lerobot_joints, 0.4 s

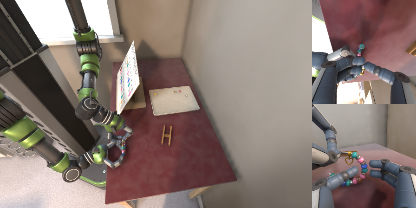R joints 14 -9 45 101 -82 -51, 406 -105 39, 92 39 -3, 39 -92 -4, 22, tips 0 -20 129, 12 19 131, -12 19 130. L joints -58 -6 91 -52 -74 -78, 381 -59 73, 28 -13 -95, 85 49 18, 0, tips 0 9 129, 12 -6 129, -12 -10 131. Torso joints 755. Base. Camera 625 -303 732, -20 61 -77, 94 35 2
{"right_j1.pos": 13.7, "right_j2.pos": -8.9, "right_j3.pos": 45.4, "right_j4.pos": 100.9, "right_j5.pos": -82.3, "right_j6.pos": -51.3, "right_grip.pos": 17, "right_thumb_x.pos": 0.0, "right_thumb_y.pos": -20.0, "right_thumb_z.pos": 129.4, "right_index_x.pos": 11.5, "right_index_y.pos": 19.0, "right_index_z.pos": 130.7, "right_middle_x.pos": -11.5, "right_middle_y.pos": 18.7, "right_middle_z.pos": 130.3, "left_j1.pos": -58.1, "left_j2.pos": -6.0, "left_j3.pos": 91.1, "left_j4.pos": -52.1, "left_j5.pos": -74.5, "left_j6.pos": -77.6, "left_grip.pos": 0, "left_thumb_x.pos": 0.0, "left_thumb_y.pos": 8.8, "left_thumb_z.pos": 129.3, "left_index_x.pos": 11.5, "left_index_y.pos": -5.8, "left_index_z.pos": 129.1, "left_middle_x.pos": -11.5, "left_middle_y.pos": -10.2, "left_middle_z.pos": 130.9, "t1.pos": 755.0, "forward.pos": 0.0, "left.pos": 0.0, "turn_left.pos": 0.0}

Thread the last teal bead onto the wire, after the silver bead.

{"right_j1.pos": 13.6, "right_j2.pos": -8.6, "right_j3.pos": 45.1, "right_j4.pos": 100.3, "right_j5.pos": -82.7, "right_j6.pos": -51.1, "right_grip.pos": 18, "right_thumb_x.pos": 0.0, "right_thumb_y.pos": -20.7, "right_thumb_z.pos": 129.6, "right_index_x.pos": 11.5, "right_index_y.pos": 19.2, "right_index_z.pos": 130.6, "right_middle_x.pos": -11.5, "right_middle_y.pos": 17.9, "right_middle_z.pos": 130.1, "left_j1.pos": -58.0, "left_j2.pos": -6.8, "left_j3.pos": 91.6, "left_j4.pos": -52.4, "left_j5.pos": -73.4, "left_j6.pos": -76.4, "left_grip.pos": 0, "left_thumb_x.pos": 0.0, "left_thumb_y.pos": 7.3, "left_thumb_z.pos": 128.7, "left_index_x.pos": 11.5, "left_index_y.pos": -5.6, "left_index_z.pos": 128.9, "left_middle_x.pos": -11.5, "left_middle_y.pos": -4.4, "left_middle_z.pos": 127.1, "t1.pos": 755.0, "forward.pos": 0.0, "left.pos": 0.1, "turn_left.pos": 0.0}
